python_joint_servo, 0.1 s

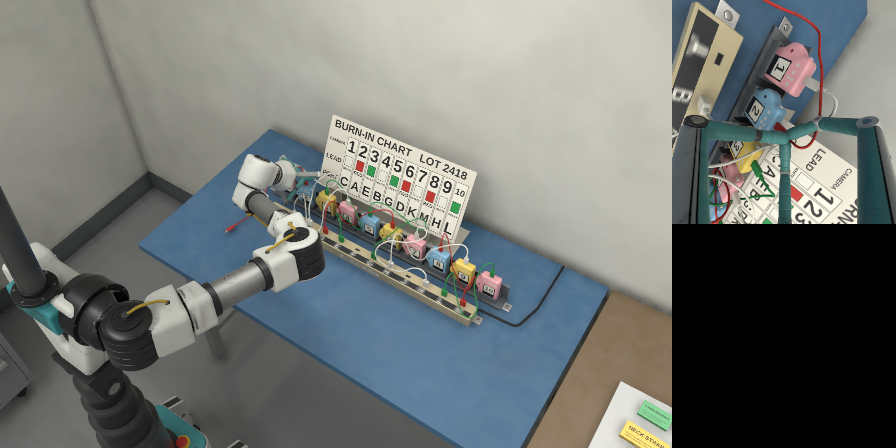R joints 89 24 -107 91 37 -61 88, 803 -31 881, 70 1 -72, 72 1 70, 0, tips 0 0 163, 7 6 167, -7 6 166. Torso joints 317. Base. Camera -272 -955 2300, 52 40 -75, 57 -82 -4
arm.servo_j([1.545, 0.417, -1.872, 1.585, 0.652, -1.066, 1.540])
arm.gripper.move(0.000)
arm.move_thumb(0.000, 0.000, 0.163)
arm.move_index(0.007, 0.006, 0.167)
arm.move_middle(-0.007, 0.006, 0.166)
torso.move(0.317)
base.move(0.000, 0.000, 0.000)

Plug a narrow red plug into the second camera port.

arm.servo_j([1.561, 0.415, -1.883, 1.590, 0.666, -1.068, 1.542])
arm.gripper.move(0.006)
arm.move_thumb(0.000, -0.012, 0.167)
arm.move_index(0.010, 0.006, 0.167)
arm.move_middle(-0.010, 0.006, 0.166)
torso.move(0.316)
